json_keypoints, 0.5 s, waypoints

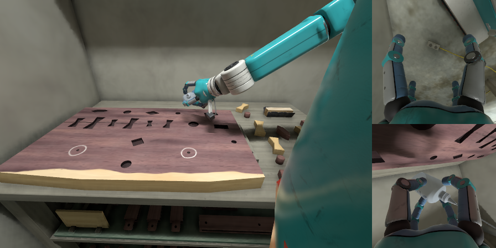R 457 -513 924, 85 -17 -49, 52 31 79, 38, tips 0 -28 123, 29 0 123, 0 23 122, -30 0 122. L 44 375 464, 0 0 -100, 0 -100 0, 126, tips 0 73 123, 73 0 123, 0 -73 123, -73 0 123. Base. Head -52 30. Camera 131 -71 1126, 53 -68 -50, -79 -61 0
{"right": {"points": [354.3, -492.4, 983.2, 441.6, -522.3, 901.2, 471.6, -504.2, 946.9], "thumb": [0.0, -27.9, 122.9], "index": [29.4, 0.0, 122.7], "middle": [0.0, 23.1, 122.4], "ring": [-29.9, 0.0, 122.2]}, "left": {"points": [44.2, 375.0, 583.6, 44.0, 301.9, 463.7, 44.4, 448.0, 463.6], "thumb": [0.0, 72.7, 123.1], "index": [72.8, 0.0, 123.1], "middle": [0.0, -72.8, 123.1], "ring": [-72.8, 0.0, 123.1]}, "base": [0.0, 0.0, 0.000], "head": [-0.909, 0.527]}

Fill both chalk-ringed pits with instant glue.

{"right": {"points": [342.8, -468.3, 980.0, 442.2, -492.3, 913.7, 458.7, -465.0, 942.3], "thumb": [0.0, -22.9, 121.3], "index": [22.0, 0.0, 120.5], "middle": [-1.0, 17.1, 120.4], "ring": [-23.9, 0.0, 120.5]}, "left": {"points": [44.2, 375.0, 582.7, 44.0, 301.9, 462.7, 44.0, 448.0, 462.7]}, "base": [1.1, 0.0, 0.001], "head": [-0.898, 0.531]}
